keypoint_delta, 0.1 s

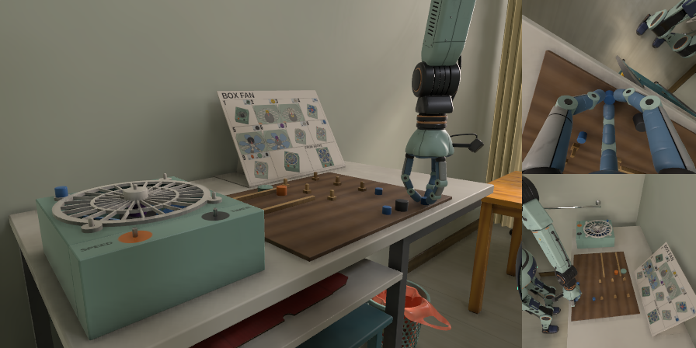R 365 227 772, 0 100 -1, -75 0 -66, 15, tips 0 -15 147, 14 8 147, -13 8 148. Base. Camera 255, 0 22 98, 100 2 0

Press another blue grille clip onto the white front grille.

R500499500489500490511500510t500504498i494497497m506497496 B500500500
